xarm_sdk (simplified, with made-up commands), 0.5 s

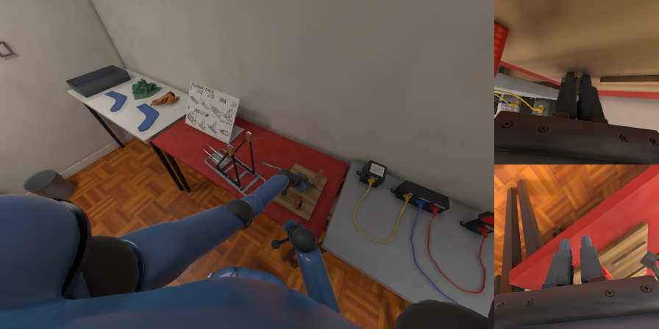R 366 -134 46, 44 4 -90, 64 69 34, 15. L 622 -236 31, 32 -67 -67, 90 43 0, 9. Base. Camera 105 12 804, 61 10 -78, 17 -99 0
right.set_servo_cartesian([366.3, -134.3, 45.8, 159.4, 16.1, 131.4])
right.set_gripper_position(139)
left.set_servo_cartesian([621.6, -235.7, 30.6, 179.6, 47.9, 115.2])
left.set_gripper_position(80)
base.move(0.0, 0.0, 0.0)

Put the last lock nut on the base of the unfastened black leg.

right.set_servo_cartesian([366.3, -134.2, 45.8, 159.4, 16.1, 131.4])
left.set_servo_cartesian([597.7, -202.5, 54.9, 179.7, 48.1, 115.8])
left.set_gripper_position(2)
